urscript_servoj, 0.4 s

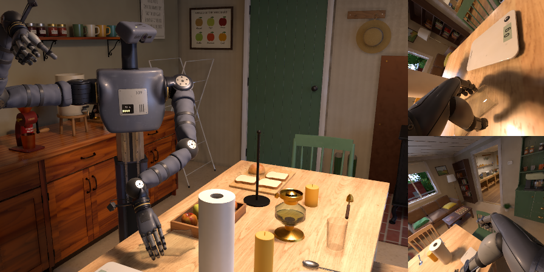R joints 88 66 -28 104 87 -90 74, 496 -311 690, 33 69 -64, 92 -38 6, 96, tips 15 -12 123, 21 106 124, 4 106 125, -13 107 122, -28 104 102. L joints 46 -3 -71 55 1 -71 56, 603 -11 31, 2 31 -95, -100 7 0, 67, tips 15 -9 126, 21 -91 127, 4 -92 125, -13 -95 121, -27 -96 107. Torso joints 789. Camera 1838 -198 746, -93 28 -24, 29 96 0
servoj([1.5341, 1.1455, -0.4825, 1.8097, 1.5156, -1.5632, 1.2979]) # right
rq_move(0) # right
set_thumb([0.015, -0.012, 0.123]) # right
set_index([0.021, 0.106, 0.124]) # right
set_middle([0.004, 0.106, 0.125]) # right
set_ring([-0.013, 0.107, 0.122]) # right
set_little([-0.028, 0.104, 0.102]) # right
servoj([0.7959, -0.0501, -1.2399, 0.9569, 0.0243, -1.2320, 0.9701]) # left
rq_move(76) # left
set_thumb([0.015, -0.009, 0.126]) # left
set_index([0.021, -0.091, 0.127]) # left
set_middle([0.004, -0.092, 0.125]) # left
set_ring([-0.013, -0.095, 0.121]) # left
set_little([-0.027, -0.096, 0.107]) # left
set_torso([0.789])

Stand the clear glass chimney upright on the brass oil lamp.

servoj([1.5325, 1.1467, -0.4819, 1.8101, 1.5163, -1.5619, 1.2974]) # right
servoj([0.7962, -0.0513, -1.2417, 0.9521, 0.0254, -1.2272, 0.9726]) # left
rq_move(42) # left
set_thumb([0.015, 0.001, 0.124]) # left
set_index([0.021, -0.094, 0.126]) # left
set_middle([0.004, -0.095, 0.125]) # left
set_little([-0.027, -0.096, 0.106]) # left
